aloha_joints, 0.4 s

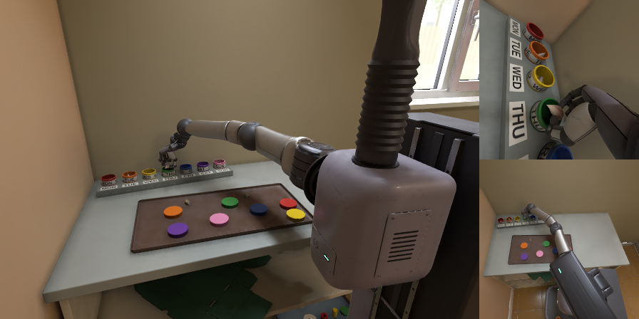R joints 98 79 75 39 -83 -50 -2, 438 -692 51, -1 0 -100, 78 -62 0, 6, tips 15 25 90, 15 51 91, 6 37 56, -8 35 50. Torso joints 726. Base. Camera 341 352 461, -18 -92 -35, -98 19 0
[1.706, 1.381, 1.317, 0.686, -1.444, -0.871, -0.039, 0.08, 0.015, 0.025, 0.090, 0.015, 0.051, 0.091, 0.006, 0.037, 0.056, -0.008, 0.035, 0.050, 0.726, 0.000, 0.000, 0.000]

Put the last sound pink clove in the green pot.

[1.748, 1.386, 1.322, 0.693, -1.479, -0.905, -0.033, 0.16, 0.014, 0.020, 0.091, 0.014, 0.056, 0.091, 0.006, 0.037, 0.056, -0.008, 0.035, 0.050, 0.726, 0.000, 0.000, 0.000]
